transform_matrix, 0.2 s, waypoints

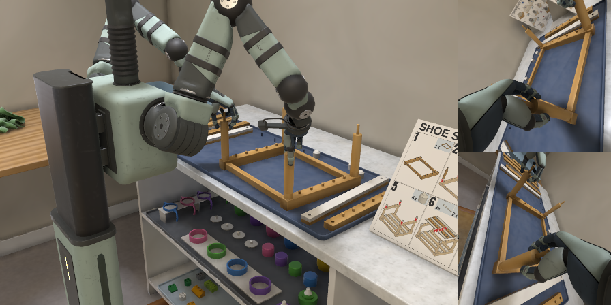R 371 -258 154, 0 0 -100, 67 74 0, 27, tips 12 20 104, 21 60 105, 5 59 105, -8 34 48. L 395 67 156, 1 0 -100, -82 57 -1, 29, tips 13 -19 104, 20 -60 106, 6 -60 105, -8 -34 55. Base. Camera -428 -1072 634, 55 75 -38, 80 -60 -2
right matrix: -0.744 0.668 -0.004 0.371 0.668 0.744 -0.001 -0.258 0.002 -0.003 -1.000 0.154; gripper: 0.027; thumb: 0.012 0.020 0.104; index: 0.021 0.060 0.105; middle: 0.005 0.059 0.105; ring: -0.008 0.034 0.048
left matrix: -0.567 -0.824 0.008 0.395 -0.824 0.567 0.001 0.067 -0.005 -0.006 -1.000 0.156; gripper: 0.029; thumb: 0.013 -0.019 0.104; index: 0.020 -0.060 0.106; middle: 0.006 -0.060 0.105; ring: -0.008 -0.034 0.055
base: 0.000 0.000 0.000

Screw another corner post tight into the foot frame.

right matrix: -0.966 0.258 -0.004 0.372 0.258 0.966 -0.002 -0.256 0.004 -0.003 -1.000 0.154; gripper: 0.029; thumb: 0.012 0.019 0.104; index: 0.021 0.061 0.106; ring: -0.008 0.034 0.050
left matrix: -0.572 -0.820 0.005 0.396 -0.820 0.572 0.000 0.067 -0.003 -0.004 -1.000 0.156; gripper: 0.028; thumb: 0.013 -0.018 0.104; index: 0.020 -0.061 0.106; ring: -0.008 -0.034 0.054
